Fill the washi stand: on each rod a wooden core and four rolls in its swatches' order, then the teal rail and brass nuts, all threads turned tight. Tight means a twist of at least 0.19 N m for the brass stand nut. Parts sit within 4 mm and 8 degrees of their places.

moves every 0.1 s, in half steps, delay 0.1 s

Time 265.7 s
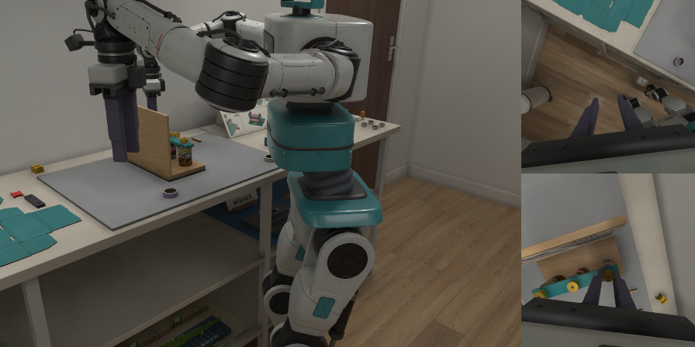C522 R410615618500600500476500597023e477533650 L436577452500600500516500599044e489529403

R500500500500606500500
R500500500500606500500
R500500500500606500500
R500500500500606500500
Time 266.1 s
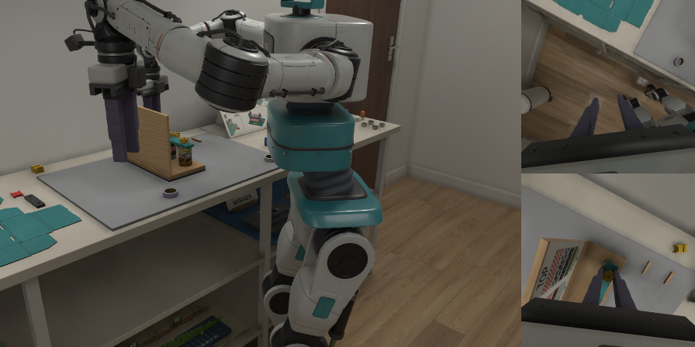C522 R410615618500600500554500584023e477532650 L436577452500600500516500599044e489529403

R500500500500606500500e499492498
R500500500500606500500
R500500500500606500500
R500500500500606500500
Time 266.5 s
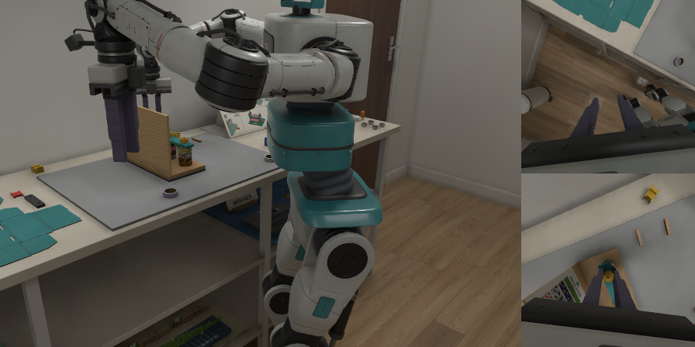C522 R410615618500600500598500518023e477531649 L436577452500600500516500599044e489529403

R501500502500604500500
R501500502500602500500
R501500502500584500500e499492498
R500500500500560500511
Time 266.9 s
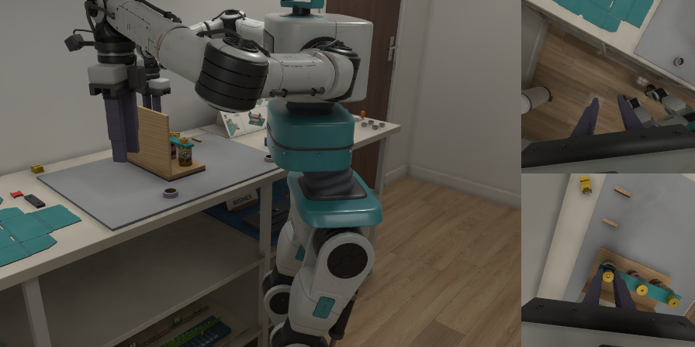C522 R410615618500600500583500444023e477532649 L436577452500600500516500599044e489529403

R500500500500532500500
hold
hold
hold
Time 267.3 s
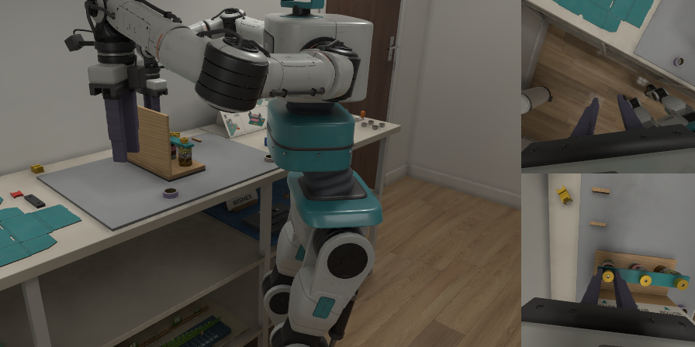C522 R410615618500600500570500428034e476530649 L436577452500600500516500599044e489529403

hold
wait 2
R500500500500476500500
R500500500500450500500
R500500500500426500500
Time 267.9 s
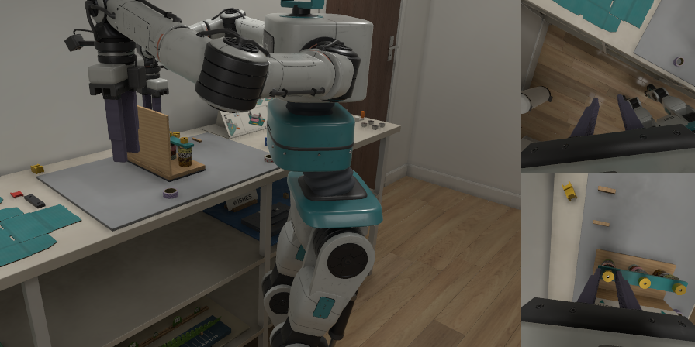C522 R410615618500600500579500438034e476531649 L436577452500600500516500599044e489529403

R500500500500406500500
R501500502500396500500
R501500502500394500500
R500500500500394500500e499494498
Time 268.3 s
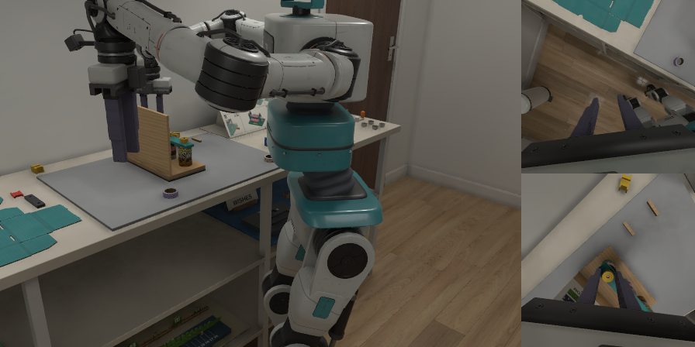C522 R411615618500600500600500505034e477532650 L436577452500600500516500599044e489529403

R500500500500394500500
R497498499501394502500
R500500500500396500500
R501500502500396500500
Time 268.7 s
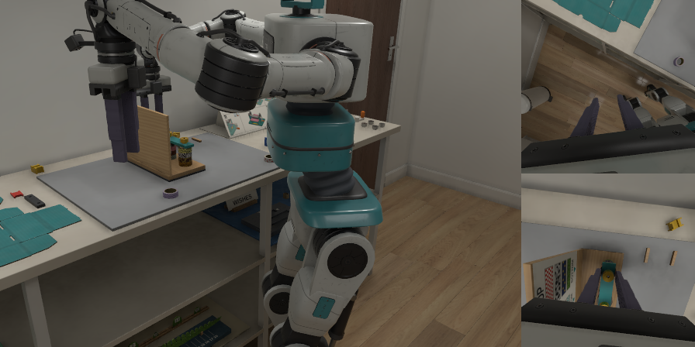C522 R410615618500600500565500576034e477532649 L436577452500600500516500599044e489529403

R500500500500394500500
R500502500500394500500e500498500
R499500498500394500500
R499498498500394500500
